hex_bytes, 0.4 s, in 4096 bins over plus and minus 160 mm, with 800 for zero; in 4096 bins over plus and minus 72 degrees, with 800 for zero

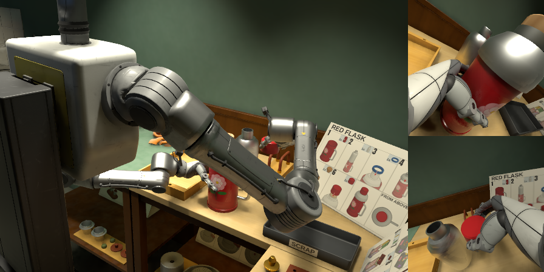R 264 522 1216, -36 68 63, 87 1 49, 59, tips 12 12 134, 26 86 135, 7 88 135, -11 46 60. L 93 651 1157, 82 35 -46, -49 0 -87, 104, tips 9 11 132, 25 -111 134, 7 -111 135, -11 -110 131. Base. Camera 752, 1 38 92, 100 -3 0

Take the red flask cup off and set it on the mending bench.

4C6A00A9F7D27FB82491A8008008008008008008008008008008008008008008008008008001EC80080C801800800800800800800800800800800800800
